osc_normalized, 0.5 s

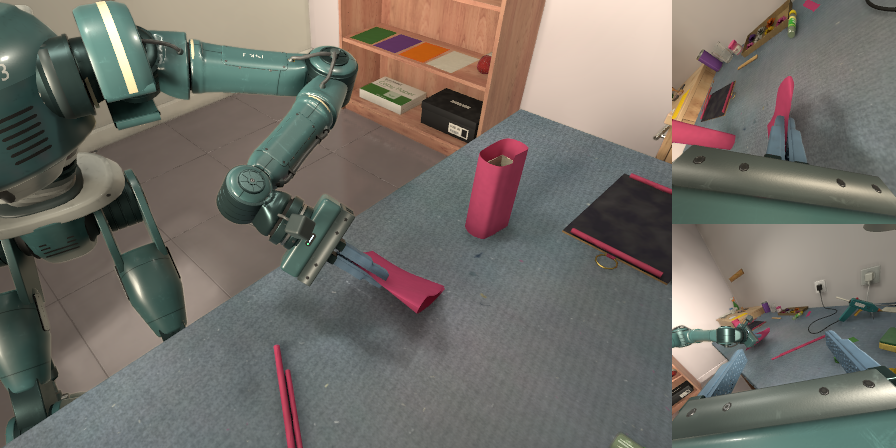R 420 -39 223, 45 89 -7, 88 -46 -10, 110. L 452 428 81, 58 63 -52, 12 -69 -71, 2. Camera 829 185 567, -68 33 -66, 46 89 -3

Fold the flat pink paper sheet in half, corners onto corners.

[0.000, 0.000, 0.000, 0.000, 0.000, 0.000, -1.00, 0.040, -0.080, -0.225, -0.001, 0.007, 0.003, 0.94]
